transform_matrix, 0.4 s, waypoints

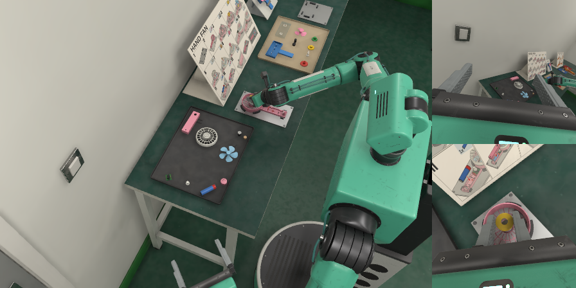R 543 -452 62, 59 -36 -72, -52 -86 0, 31. L 417 417 476, 73 -68 -7, -67 -73 13, 110. Base. Camera 252 718 1526, 20 -50 -84, -92 -38 1
right matrix: 0.620 -0.517 0.589 0.543 -0.374 -0.856 -0.358 -0.452 0.690 0.002 -0.724 0.062; gripper: 0.031
left matrix: 0.137 -0.675 0.725 0.417 0.043 -0.727 -0.685 0.417 0.990 0.125 -0.071 0.476; gripper: 0.110
base: 0.000 0.000 0.000

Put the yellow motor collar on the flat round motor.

right matrix: 0.621 -0.517 0.589 0.543 -0.373 -0.856 -0.358 -0.453 0.690 0.003 -0.724 0.057; gripper: 0.001
left matrix: 0.137 -0.675 0.725 0.417 0.043 -0.727 -0.685 0.417 0.990 0.125 -0.070 0.475
